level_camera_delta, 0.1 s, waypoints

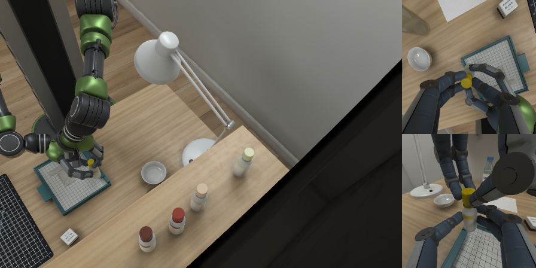R -241 892 410, 86 27 -42, -42 -8 -91, 19, tips 0 -17 144, 12 20 147, -12 19 146. L -240 846 407, 12 99 -5, -98 11 -17, 7, tips 0 11 144, 12 -13 145, -12 -13 145. Camera 983, 9 84 53, 99 -11 0

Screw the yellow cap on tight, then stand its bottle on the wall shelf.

R500499500500500500486t500523489i500480492m500480492 L500501504504584494493t500480490i500517492m500518491
